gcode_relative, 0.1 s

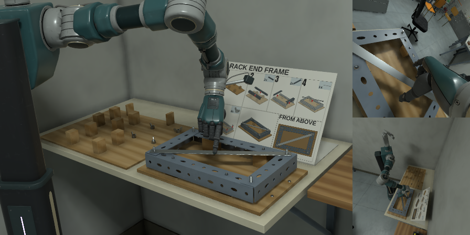R 116 -540 99, 14 4 -99, -99 6 -13, 66, tips 17 -7 124, 15 104 124, 6 43 74, -10 40 66, -22 39 60. Base. Camera -1122 -646 633, 92 17 -34, 15 -99 -7

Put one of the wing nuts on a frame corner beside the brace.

G91 G1 X0.0 Y0.0 Z0.0 A0.0 B0.0 C0.0 S71.0
